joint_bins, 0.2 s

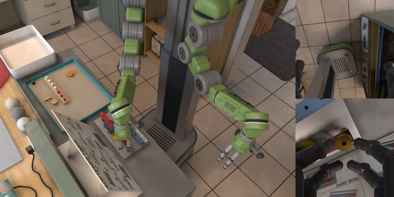R joints -38 38 16 54 127 139 111, 522 153 93, 0 0 -100, 58 81 0, 27, tips 18 -22 147, 18 21 147, -18 11 143, -18 -11 143. L joints 65 -23 85 53 116 152 -146, 245 555 125, 0 0 -100, 96 -29 0, 126, tips 18 74 147, 18 -74 147, -18 -74 147, -18 74 147. Torso joints 781. Base. Camera 905 618 1135, -48 -42 -77, -68 73 2

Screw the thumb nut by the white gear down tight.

127 132 132 115 134 119 51 69 128 128 128 128 128 128 128 132 130 128 124 130 128 128 128 128 128 128 128 255 128 128 128 128 128 128 128 128 128 128 128 128 128 128 128 128
